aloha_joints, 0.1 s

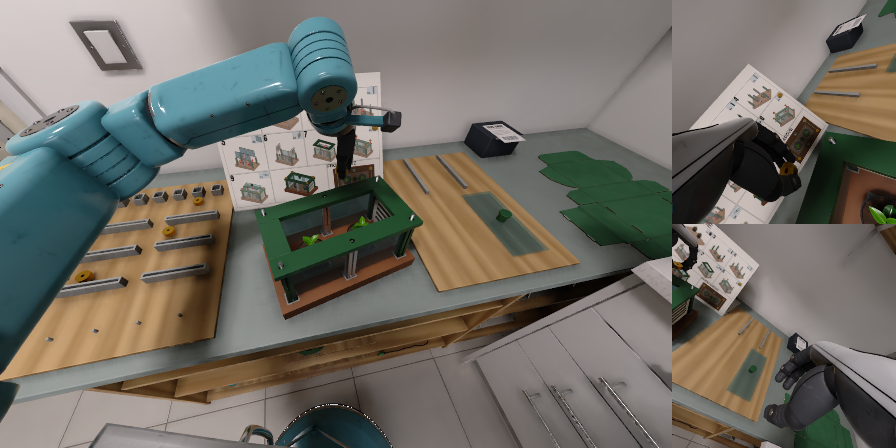R joints 91 83 -33 114 92 -99 24, 433 -411 1113, 0 0 -100, 100 9 0, 33, tips 15 23 125, 24 71 125, 6 71 125. L joints 103 19 -76 96 57 -93 71, 579 32 985, -1 0 -100, -100 3 1, 17, tips 16 -31 124, 24 -61 125, 6 -64 125. Torso joints 205. Base. Head 6 49. Camera 191 8 1255, 66 7 -75, 10 -100 0
[1.803, 0.323, -1.325, 1.684, 0.989, -1.628, 1.240, 0.17, 0.016, -0.031, 0.124, 0.024, -0.061, 0.125, 0.006, -0.064, 0.125, 1.591, 1.449, -0.572, 1.985, 1.600, -1.723, 0.419, 0.35, 0.015, 0.023, 0.125, 0.024, 0.071, 0.125, 0.006, 0.071, 0.125, 0.205, 0.000, 0.000, 0.000, 0.100, 0.851]

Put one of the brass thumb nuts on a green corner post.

[1.849, 0.147, -1.335, 1.542, 0.974, -1.684, 1.319, 0.02, 0.017, -0.043, 0.120, 0.023, -0.056, 0.123, 0.006, -0.057, 0.123, 1.594, 1.446, -0.570, 1.982, 1.602, -1.728, 0.419, 0.34, 0.015, 0.023, 0.125, 0.024, 0.071, 0.125, 0.007, 0.071, 0.125, 0.204, 0.000, 0.000, 0.000, 0.102, 0.848]
